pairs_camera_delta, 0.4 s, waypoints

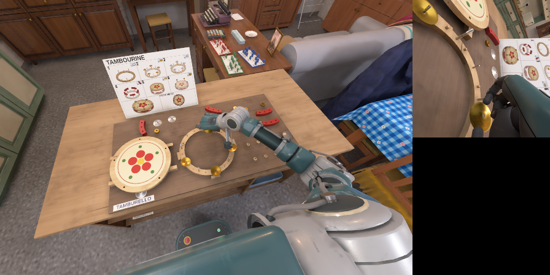R 11 -40 762, 1 16 99, -99 -15 4, 23, tips 16 20 106, 16 73 108, 6 44 67, -10 40 60, -21 40 55. Base. Camera 680, 0 -54 -84

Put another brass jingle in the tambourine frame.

position x=+51 y=-21 z=-24 rotation rx=-6.6 ry=+5.6 rz=+15.6 grip=-4 thumb thumb_x=+0 thumb_y=+2 thumb_z=+0 index index_x=+0 index_y=-3 index_z=-1 middle middle_x=+0 middle_y=+0 middle_z=+1 ring ring_x=+0 ring_y=+1 ring_z=-1 little little_x=+0 little_y=+0 little_z=+0 | base forward=+0 left=+0 turn_left=+0.0
